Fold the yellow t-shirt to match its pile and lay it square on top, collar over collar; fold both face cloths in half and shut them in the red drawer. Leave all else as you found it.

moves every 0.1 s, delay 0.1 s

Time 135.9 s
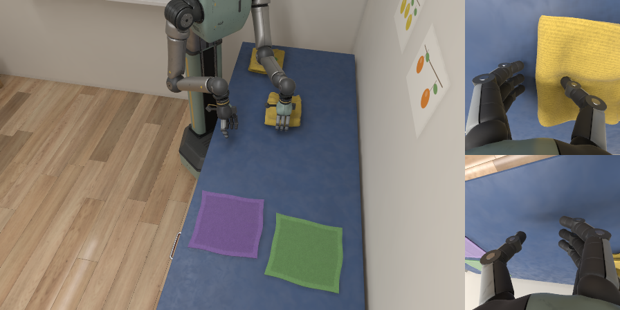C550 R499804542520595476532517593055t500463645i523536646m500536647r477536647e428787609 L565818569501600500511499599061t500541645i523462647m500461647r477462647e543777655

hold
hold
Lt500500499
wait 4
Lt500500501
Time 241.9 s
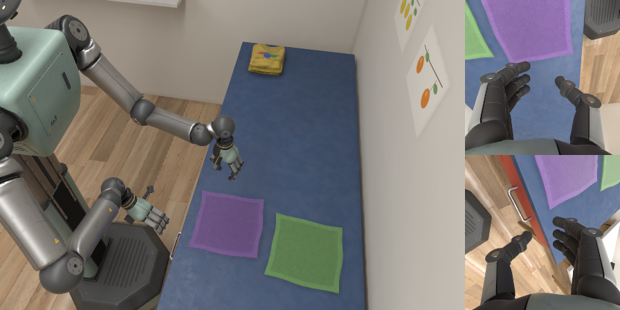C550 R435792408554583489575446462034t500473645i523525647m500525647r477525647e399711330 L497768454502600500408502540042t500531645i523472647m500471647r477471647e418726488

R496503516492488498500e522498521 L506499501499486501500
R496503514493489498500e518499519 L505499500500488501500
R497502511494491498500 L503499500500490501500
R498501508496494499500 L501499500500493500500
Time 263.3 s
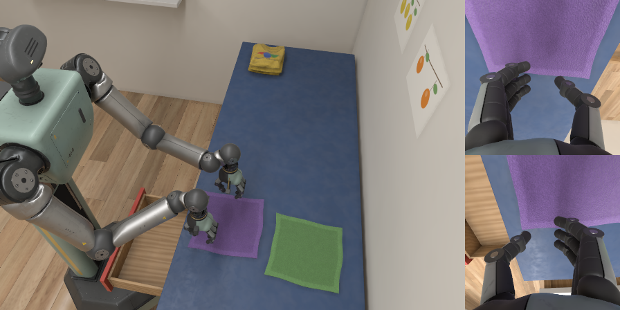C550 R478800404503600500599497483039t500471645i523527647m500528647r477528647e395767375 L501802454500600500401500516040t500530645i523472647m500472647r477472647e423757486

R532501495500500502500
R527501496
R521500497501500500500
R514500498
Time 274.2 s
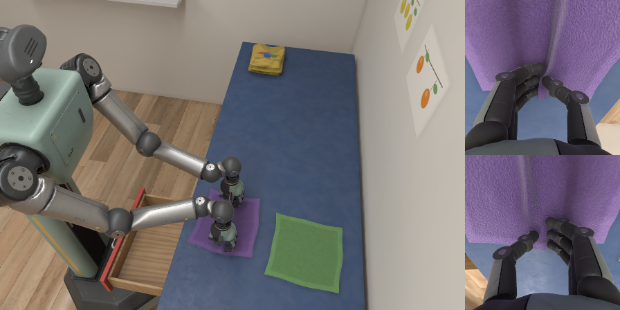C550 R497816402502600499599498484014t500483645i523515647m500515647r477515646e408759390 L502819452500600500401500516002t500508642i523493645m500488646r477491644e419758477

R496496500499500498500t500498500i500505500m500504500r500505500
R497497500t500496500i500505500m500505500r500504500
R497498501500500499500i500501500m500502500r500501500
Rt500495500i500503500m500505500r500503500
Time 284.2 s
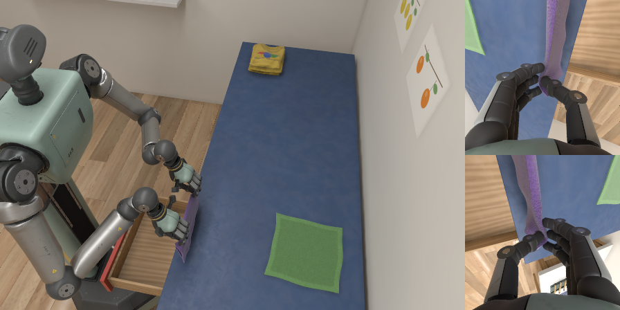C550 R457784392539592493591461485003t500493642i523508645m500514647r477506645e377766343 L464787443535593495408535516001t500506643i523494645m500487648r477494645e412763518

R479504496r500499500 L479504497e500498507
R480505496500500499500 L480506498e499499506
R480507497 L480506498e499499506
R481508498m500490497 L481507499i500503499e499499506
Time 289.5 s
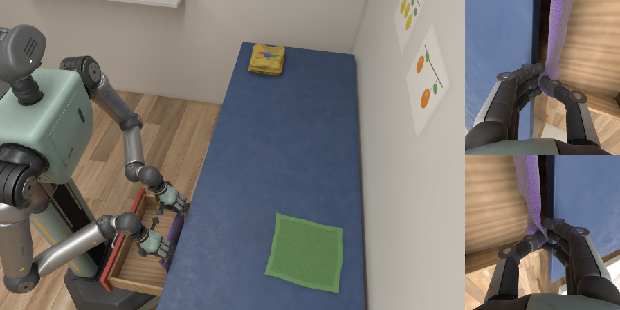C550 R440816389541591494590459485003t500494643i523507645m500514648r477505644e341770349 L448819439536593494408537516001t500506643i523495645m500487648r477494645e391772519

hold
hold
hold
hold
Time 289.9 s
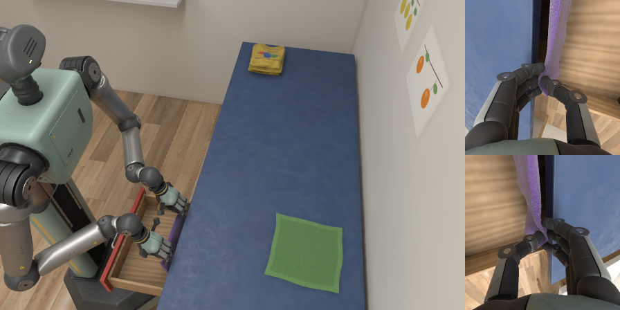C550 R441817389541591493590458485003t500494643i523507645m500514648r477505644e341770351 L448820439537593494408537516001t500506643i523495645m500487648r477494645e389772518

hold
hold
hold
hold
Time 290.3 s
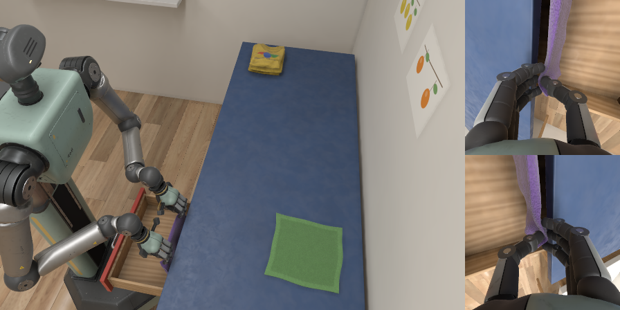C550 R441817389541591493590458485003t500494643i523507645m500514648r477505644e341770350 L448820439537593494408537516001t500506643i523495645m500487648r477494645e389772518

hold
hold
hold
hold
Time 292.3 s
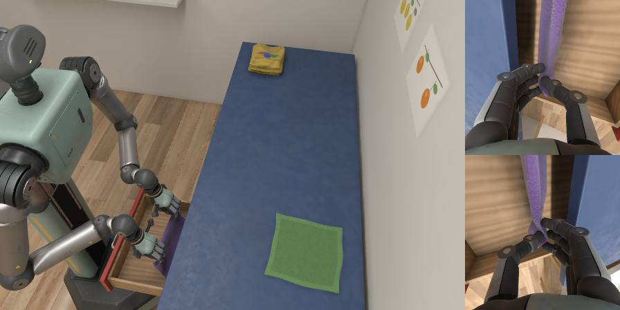C550 R432823391537593493591463485003t500494643i523507645m500514648r477505644e336770351 L440825440533594495407534515001t500506643i523495645m500487648r477494645e385773519

R488503503501500501500 L489503503
R489504502 L489504502500500501500
R489504502500500501500t500508496 L489505502500500502500
R490504502500500501500 L489505502
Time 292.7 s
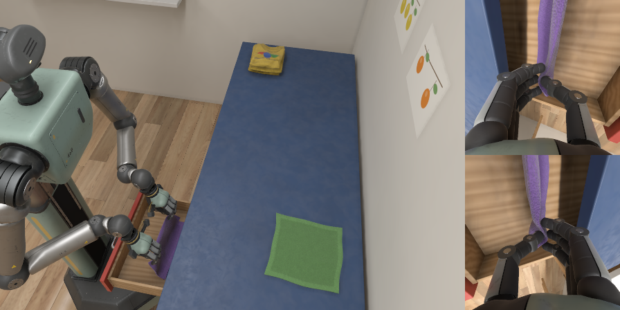C550 R428825391536593494592464484003t500494643i523507645m500514648r477505644e333769351 L435827441532595495406532515001t500506643i523495645m500487648r477494645e384772521

R490505502500500501500 L490505502
R489506503500500501500 L490506502500500501500
R490506502500500501500 L490507503
R490507502 L491506502
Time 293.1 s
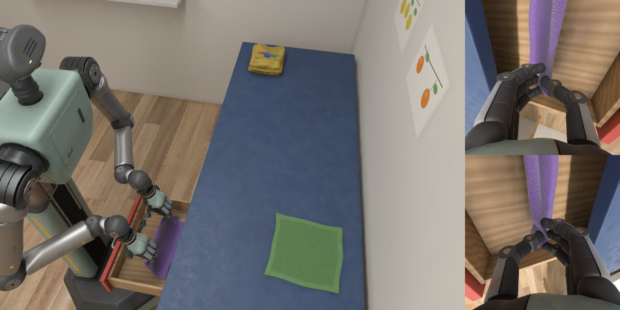C550 R423828392534594494593465484003t500494643i523507645m500514648r477505644e331768350 L431830442530595495406530515001t500506643i523495645m500487648r477494645e381773522

R491507502500500501500 L491507502501500501500
R491507502 L491508502
R491508502 L492508502e487502497
R491508502 L492508502e484502497
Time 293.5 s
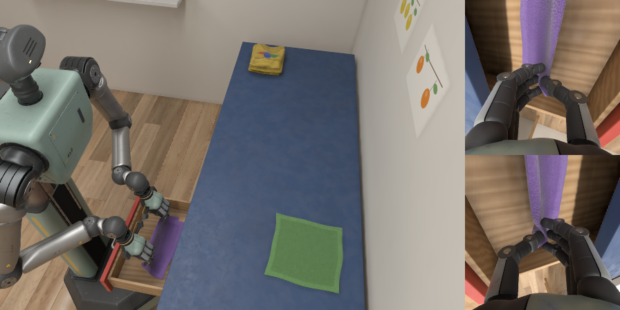C550 R420831393533594494593467484003t500494643i523507645m500514648r477505644e328767351 L427833442529596495406529515001t500506643i523495645m500487648r477494645e378773522

R492507502501499501500 L492507502500500501500e486502499
R493508501 L493508502
R494509501500500501500 L494508502
R494509502 L494509501
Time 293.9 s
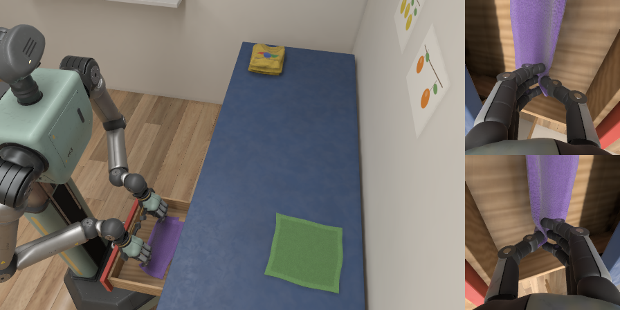C550 R417835393532595495593468485003t500494643i523507645m500514648r477505644e322766355 L424837443528596495405528515001t500506643i523495645m500487648r477494645e372774521

R494508502 L495509501500500501500
R493508501 L495508501
R493508501500500501500 L495508501
R495508501 L494509502
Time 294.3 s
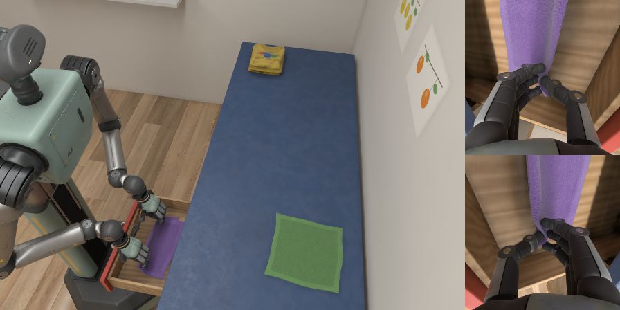C550 R414839394531595495594469485003t500494643i523507645m500514648r477505644e320766356 L422841443527596495405527515001t500506643i523495645m500487648r477494645e367774520

R496508501 L495509502
R495509501 L496508501
R495508501 L496507501
R496506501 L497506501
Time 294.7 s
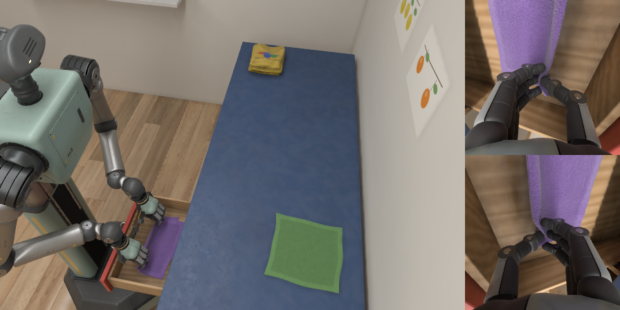C550 R413843394531595495594469485003t500494643i523507645m500514648r477505644e319766358 L420845443527596495405527515001t500506643i523495645m500487648r477494645e363774519

R497505500 L497505501500500501500
R498503500 L498503500
hold
L500500501
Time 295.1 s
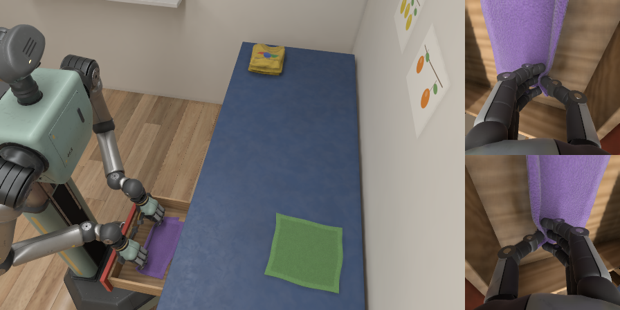C550 R412845394531595495594469485003t500494643i523507645m500514648r477505644e318765359 L419847443526597495405526515001t500506643i523495645m500487648r477494645e360774518

hold
hold
hold
R500500500
L500500500
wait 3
R500500500501500501500t500507497i500497499m500490497r500500501 L500500501501500500500t500493497i500501500m500510497
R500500500501500502500t500502499i500501500m500493497r500503501 Lt500499500i500498501m500506498r500498501
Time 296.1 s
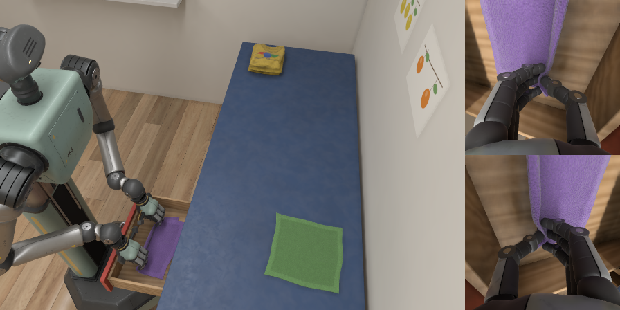C550 R412845394531595495594469485003t500494643i523507645m500514648r477505644e318765359 L419847444526597495405526515001t500506643i523495645m500487648r477494645e360774518

R500500500501500502500t500494501i500505501m500498498r500507502 L500500501501500501500t500507502i500493502m500501499r500494502
R501500500500500502500t500494502i500504501m500497499r500506502 Lt500506502i500494502m500502499r500495502
R500500501500500502500t500490502i500507501m500501499r500507502 L500500500500500502500t500510502i500492501m500498499r500494501
R500500500500500502500i500503501m500500499r500503501 L500501500500500502500t500505501i500498500m500500499r500498500
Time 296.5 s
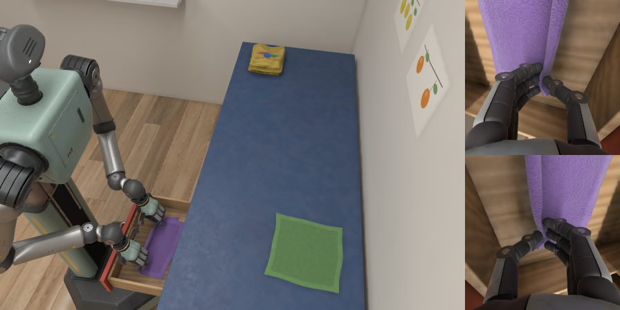C550 R412845394528596496595472484006t500490644i523510646m500513647r477510646e318766361 L419847444525597497404525516004t500510644i523490646m500488647r477490646e362774518

R499500500501500502500t500491500i500505500m500504499r500505500 L500500500500500502500t500505500i500496500m500497500r500496500
R499500500501500502500t500498500i500501500m500501500r500502500 L500500500500500502500t500501500i500499500m500499500r500498500
R500499501500500502500t500497500i500504500m500504501r500504500 L499499500501500502500t500504500i500495500m500496500r500495500
R500499501500500502500t500499500 L499499500501501502500t500501500i500498500m500498500r500498500
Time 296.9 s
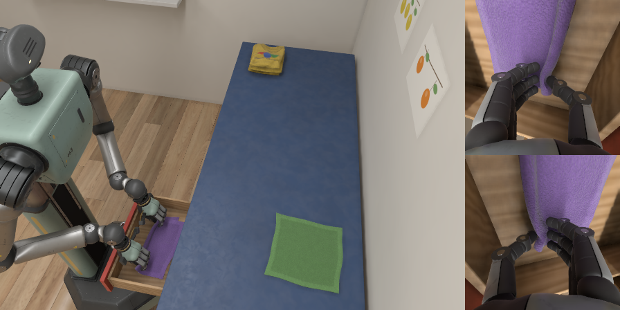C550 R412845394525597496596475484016t500481645i523515647m500515646r477515646e318766362 L420847444522598497404522516012t500516645i523486647m500486647r477486646e360775516

R500499500500500502500t500496500i500506500m500506500r500506500 L500499500500500502500t500504500i500495500m500495500r500496500
R499497500501500502500t500499500i500502500m500502500r500502500 L499497500500500503500t500501500i500499500m500498500r500499500
R499494500501500503500t500496500i500504500m500504500r500504500 L499494501501500503500t500505500i500496500m500496500r500496500
R498491501500500503500t500499500i500501500m500501500r500501500 L499491500501500503500t500502500i500499500m500499500r500499500
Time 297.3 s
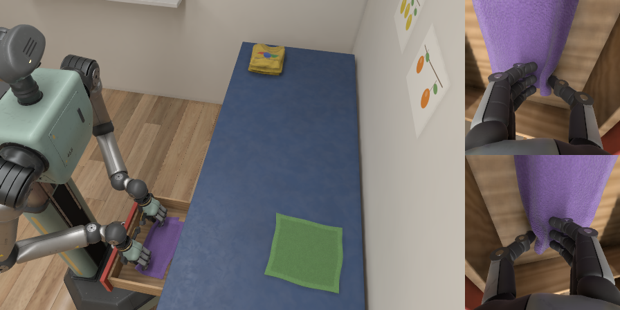C550 R412845394522598497596478484023t500479645i523519647m500519647r477519647e318767363 L419847444518598497403518516019t500519645i523482647m500482647r477483646e360775515

R499488501500500502500t500497500i500503500m500503500r500503500 L498489500t500505500i500496500m500496500r500496500
R499488500500500502500t500499500i500501500m500501500r500501500 L499487500500500502500t500501500i500499500m500499500r500499500
R499487500t500498500i500502500m500502500r500502500 L499487501t500503500i500497500m500497500r500496500
R500486500 L499486500t500501500i500499500m500499500r500499500
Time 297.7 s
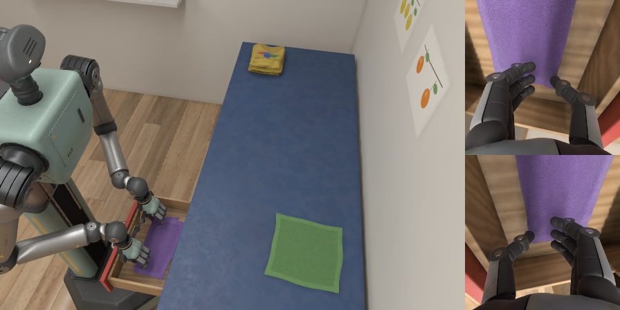C550 R411840394518598497597482484027t500477645i523522647m500522647r477521647e320767361 L419843444514599498402515516025t500522645i523480647m500479647r477480646e363775516

R501484500t500498500i500502500m500502500r500502500 L500485500t500503500i500497500m500497500r500497500
R502483500i500501500m500501500r500501500 L501483500t500501500i500499500m500499500r500499500
R503482499t500498500i500501500m500501500r500502500 L502482500t500502500i500498500m500498500r500498500
R504481499m500501500r500501500 L503482500r500499500
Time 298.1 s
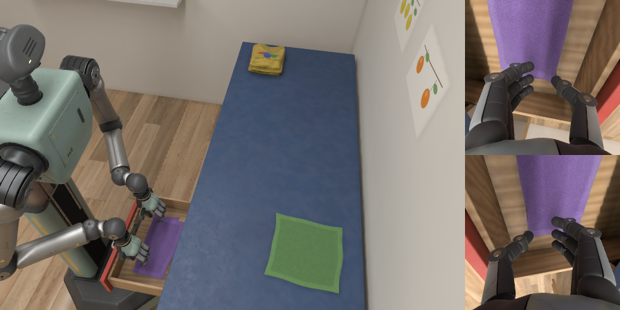C550 R411834394518598497597482484030t500475645i523523647m500523647r477523647e322767356 L419836444514599498402514516029t500524645i523477647m500477647r477477646e369774520

R504482499i500501500r500501500 L503482500t500502500i500498500m500498500r500498500
R505482500i500501500m500501500r500501500 L504482499i500499500m500499500r500499500
R506483499t500499500i500502500m500501500 L506482499t500502500i500498500m500498500r500498500
R508483499500500499500i500501500m500501500r500501500 L507483499i500499500m500499500r500499500
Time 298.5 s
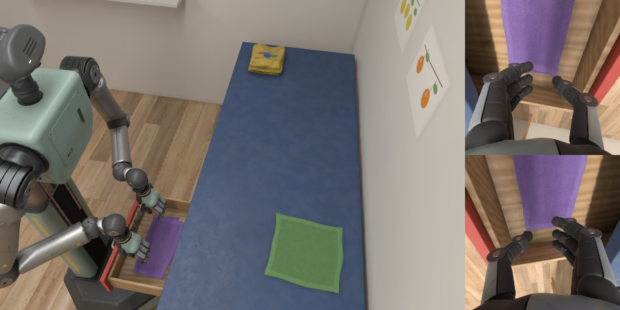C550 R414826394518598497597482484032t500474645i523524647m500524647r477524647e327766351 L421828444514599498402514516032t500526645i523476647m500476647r477476647e377773522

R510483498t500499500i500501500m500501500r500501500 L509483498500501499500i500498500m500499500r500499500
R510483498499500499500 L511483498499500498500i500499500m500499500
R511484498499500498500t500499500i500501500m500501500r500501500 L510485498499500498500t500501500r500499500
R510487498 L509487499
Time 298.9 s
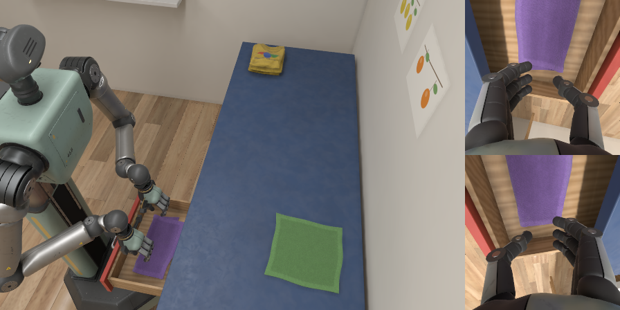C550 R418819393519598497597481484034t500473645i523525647m500525647r477525647e332767348 L425821443516599498403516516035t500527645i523474647m500475647r477475647e383772523

R507490499 L507489499500500499500
R504492500500500499500 L505492499
R502496500
hold
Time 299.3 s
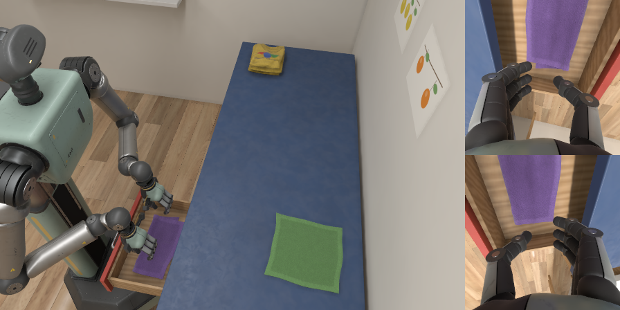C550 R421814392521598497597479484035t500473645i523526647m500526647r477526647e335767347 L429816442517598497403517516036t500528645i523474647m500474647r477474647e386772522

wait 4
R500500501
hold
hold
hold
L501503499500500501500
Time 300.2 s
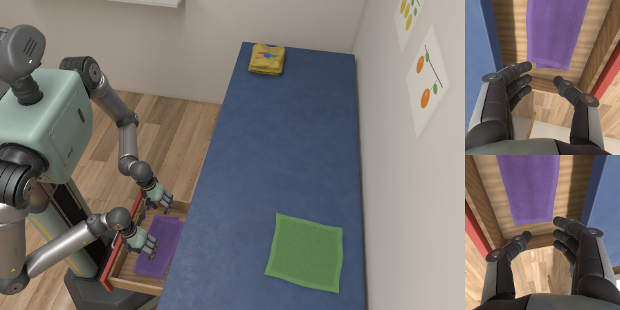C550 R422814392521598497596479484035t500473645i523526647m500526647r477526647e335768347 L429816442517598497403517516036t500528645i523474647m500474647r477474647e386772522

L504507499500500502500t500499500i500501500m500501500r500501500
L505511497501500503500
L507514497501500503500t500497500i500502500m500502500r500502500
L508516496501500504500t500497499
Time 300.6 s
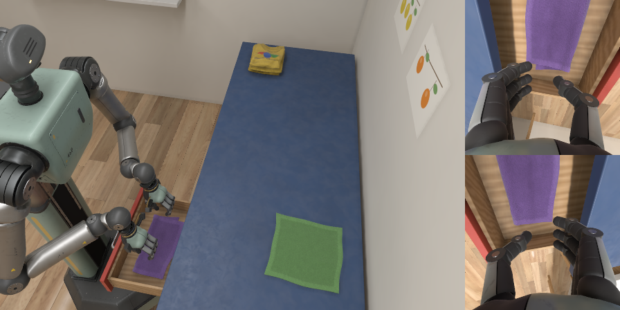C550 R422814392521598497596479484035t500473645i523526647m500526647r477526647e335768347 L430819442514599498402514516035t500527645i523475647m500475647r477474647e383773518

L508518496501500505500t500493498i500503499m500504499r500503499
L507519497501500505500t500498500i500502500m500502500r500502500
L506518498501500504500t500497500i500502500m500502500
R499499501 L505518498500500503500t500501500
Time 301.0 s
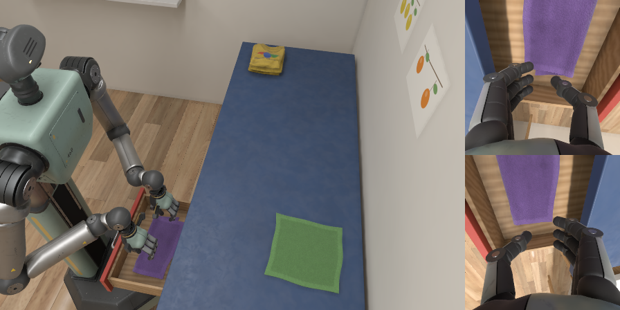C550 R422814392521598497596479484035t500473645i523526647m500526647r477526647e335768347 L434827440506600499402506516027t500523644i523477646m500478646r477477646e378776508

L505519498500500502500t500499500
L504518498501500502500t500501500r500501500
L504517498
L505515499500500501500r500501500
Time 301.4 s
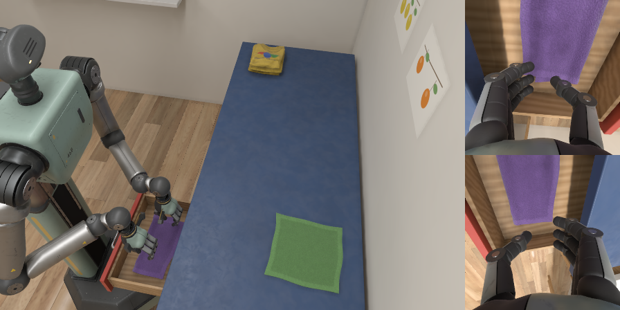C550 R422814393521598497596479484035t500473645i523526647m500526647r477526647e335768347 L436836439502600500401502517027t500523645i523478647m500478647r477477647e374777500

L504514499500500501500
L504512499
L505511500
L504510500
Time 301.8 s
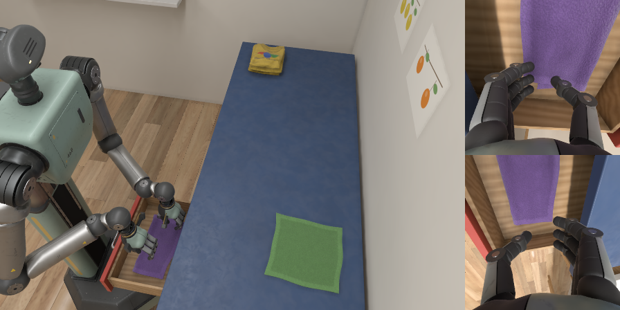C550 R422814392521598497596479484035t500473645i523526647m500526647r477526647e335768347 L438842438500600500401500517027t500523645i523478647m500478647r477478646e372777494

L503508500
L503505500
L502503500
hold
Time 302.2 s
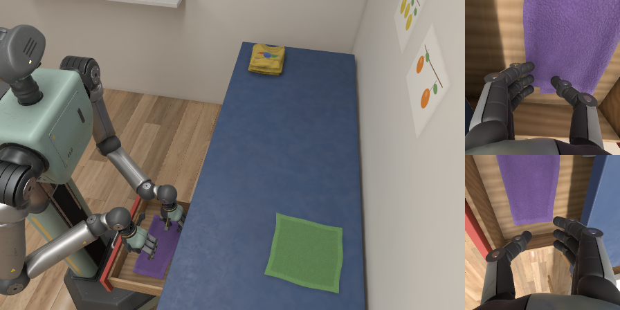C550 R422814392521598497596479484035t500473645i523526647m500526647r477526647e335768347 L440846438500600500401500517027t500523645i523478647m500478647r477478646e372777491

L500500501
hold
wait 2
L500501500
L501502500
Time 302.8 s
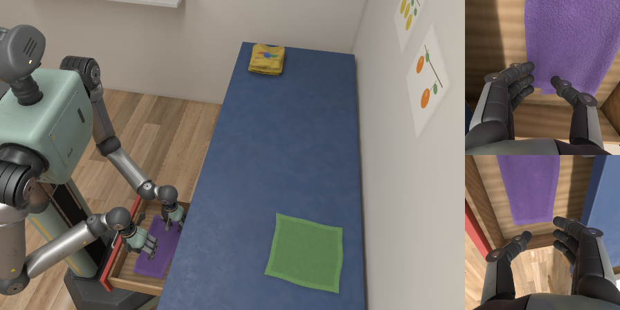C550 R422814392521598497596479484035t500473645i523526647m500526647r477526647e335768347 L440847438500600500401500517027t500523645i523478647m500478647r477478646e372777491

L501503500
L501503500
L500503500
L500503500
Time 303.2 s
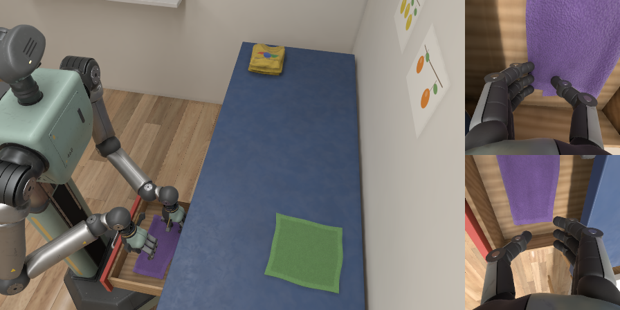C550 R422814392521598497596479484035t500473645i523526647m500526647r477526647e335768347 L441848438500600500401500517027t500523645i523478647m500478647r477478646e372777490

L499504500
L499504500
L499504501
L500503501
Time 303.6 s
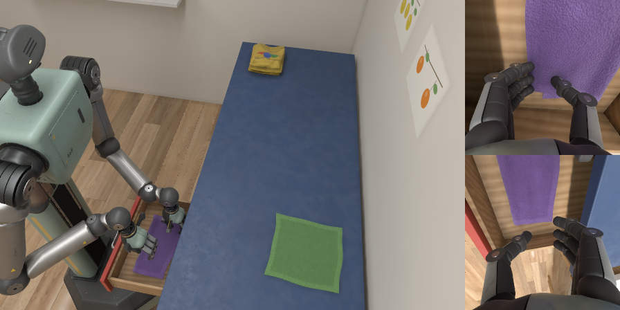C550 R422814392521598497596479484035t500473645i523526647m500526647r477526647e335768347 L441850438500600500401500517027t500523645i523478647m500478647r477478646e372776488

L499499501
L500499501t500500501
hold
hold
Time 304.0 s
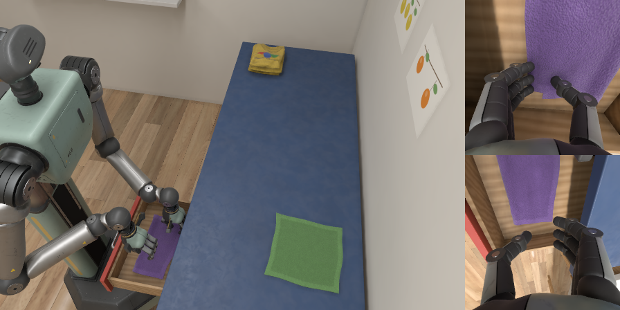C550 R422814392521598497596479484035t500473645i523526647m500526647r477526647e335768347 L441850438500600500401500517027t500523645i523478647m500478647r477478646e372776488

L499500501
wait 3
L500501501
L500502501
Lt500501500
hold
